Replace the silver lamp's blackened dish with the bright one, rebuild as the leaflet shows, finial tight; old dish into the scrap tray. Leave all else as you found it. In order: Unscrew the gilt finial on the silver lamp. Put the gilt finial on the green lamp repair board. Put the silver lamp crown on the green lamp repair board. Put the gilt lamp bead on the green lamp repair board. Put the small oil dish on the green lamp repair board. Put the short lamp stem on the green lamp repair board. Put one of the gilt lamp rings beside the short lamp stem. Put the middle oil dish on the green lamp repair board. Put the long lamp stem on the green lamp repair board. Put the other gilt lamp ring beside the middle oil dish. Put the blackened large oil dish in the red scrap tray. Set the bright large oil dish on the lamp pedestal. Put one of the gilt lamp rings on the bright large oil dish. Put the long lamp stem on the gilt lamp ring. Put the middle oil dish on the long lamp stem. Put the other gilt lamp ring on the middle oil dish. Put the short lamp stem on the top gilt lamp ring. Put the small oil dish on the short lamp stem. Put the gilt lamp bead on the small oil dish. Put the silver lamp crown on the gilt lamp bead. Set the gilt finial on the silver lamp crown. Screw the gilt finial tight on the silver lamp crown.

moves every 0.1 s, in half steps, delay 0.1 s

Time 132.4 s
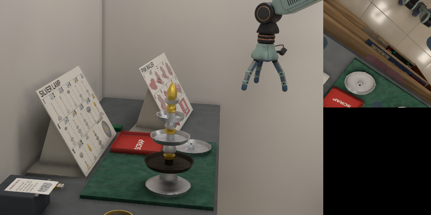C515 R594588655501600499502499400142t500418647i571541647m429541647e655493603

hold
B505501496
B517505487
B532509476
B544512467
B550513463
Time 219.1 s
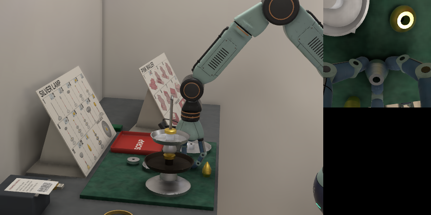C515 R527643601500600500575500566026t500478646i519511645m483511645e585516593

hold
Rt500510496i489492495m509493496
Rt500501500i499500500m501500500
Rt500498500i502501500m498501500
Rt500496500i503502500m497502500
Rt500494500i505503500m494503500
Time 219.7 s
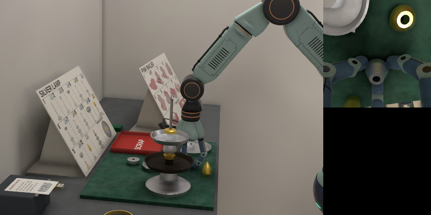C515 R527642601500600500575500566031t500476646i521512646m481512646e585516593

Rt500493500i506503500m493503500
Rt500493501m495502501
Rt500495500m496502501
Rt500499500
Ri500500501m497502501
Rt500504499i495498499m503498499
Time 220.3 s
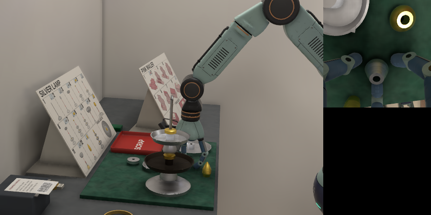C515 R527642601500600500575500566046t500467646i527515646m475515646e585516593

Rt500511497i487493496m512493496
Rt500516494i480489491m519489491
Rt500497502i505502502m495503502
Ri510505503m490506503
Rt500492503i511506504m489506504
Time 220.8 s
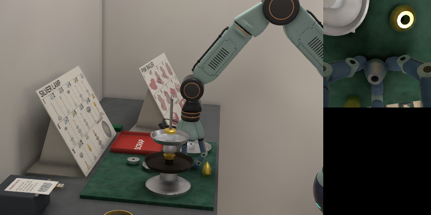C515 R527643601500600500575500566033t500473645i521512645m480512644e585516593

Ri506504501m494503502
Ri503502501
hold
R500502500t500499500m497502501
hold
Rt500501499
R500500500t500502499
R500482500i500500499
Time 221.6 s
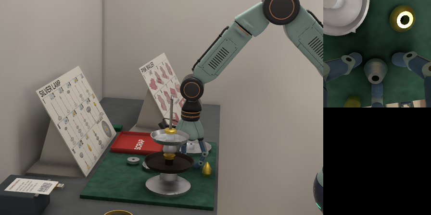C515 R527642601500600500575500566048t500468647i528516647m473516647e585516593

R500460500i499500500
R501444498496500505500i499499500m501499500
R504440495490500510500i499499500
R502430487482500521500m502499499
R504424478474500528500
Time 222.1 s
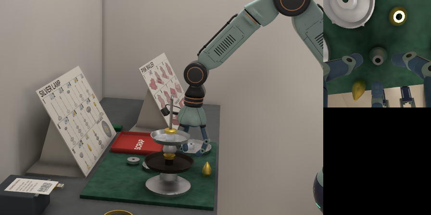C515 R527630600494600495575508565047t500469646i527516647m472516647e592509593

R506424472471500533500
R503430465466500537500
R503438462466500537500
R500440460466500540500
R497444456466498540500
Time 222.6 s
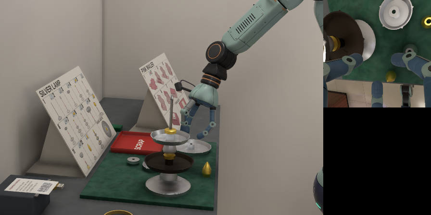C515 R527610590462587468566550557046t500469646i527515647m473516646e611498593

R493444452464498538500
R483448445467500535500
R476454441471500533500
R472468450477500528500
R471482462484500518500
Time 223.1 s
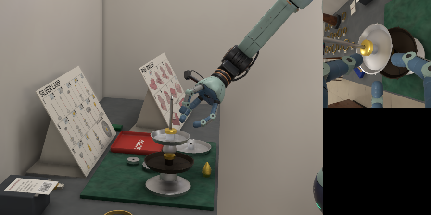C515 R522595575438557447543582537046t500469646i527515647m473516646e617495592

R482492477491500509500
hold
R500500500
hold
Rt500507500i502502500m497501500
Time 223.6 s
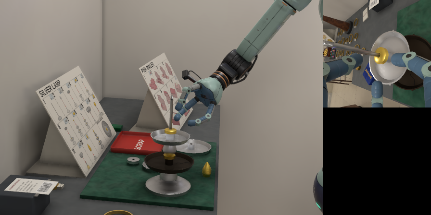C515 R519593571434550444538587533046t500469646i527515647m473516646e615496592

Rt500518500
Rt500528491i502501500
Rt500534480
Rt500533473
Rt500526475
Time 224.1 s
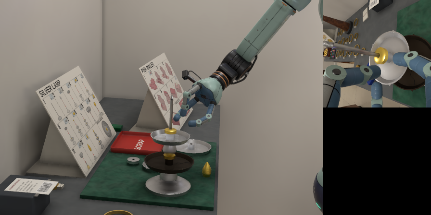C515 R519594571434550444538587533031t500503634i529517647m471517646e615496592

Rt500520479
Rt500512485
Rt500505488
hold
Rt500500495
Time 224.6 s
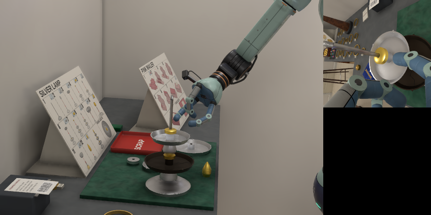C515 R519594571434550444538587533048t500528605i529517647m470517646e615496592

Rt500500496
hold
R498500499
R485502487
R473506473
R463516466
R463522466t500500501
